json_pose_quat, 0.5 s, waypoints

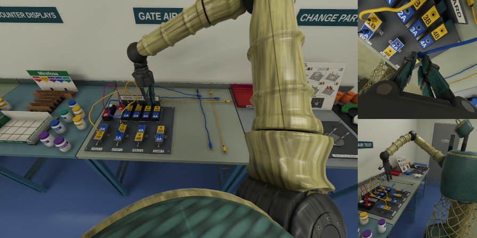R 718 -208 191, -20 -1 -98, 4 -100 1, 15. Base. Head -30 46. Camera 120 -41 670, 60 -35 -72, -50 -87 0
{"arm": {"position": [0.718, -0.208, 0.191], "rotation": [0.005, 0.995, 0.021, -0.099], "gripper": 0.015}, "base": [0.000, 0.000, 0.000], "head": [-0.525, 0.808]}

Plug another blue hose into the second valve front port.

{"arm": {"position": [0.768, -0.170, 0.124], "rotation": [-0.002, 0.992, 0.109, 0.067], "gripper": 0.000}, "head": [-0.523, 0.807]}
